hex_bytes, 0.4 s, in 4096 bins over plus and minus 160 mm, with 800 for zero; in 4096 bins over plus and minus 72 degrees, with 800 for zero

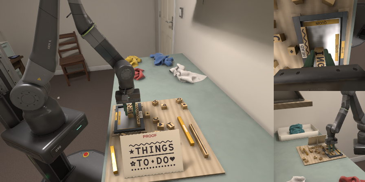R -74 476 570, 0 100 0, -100 0 -7, 27. Base. Camera 519, -5 53 85, 100 9 0

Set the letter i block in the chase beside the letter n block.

7FB80181E7FC8018009D3800800800
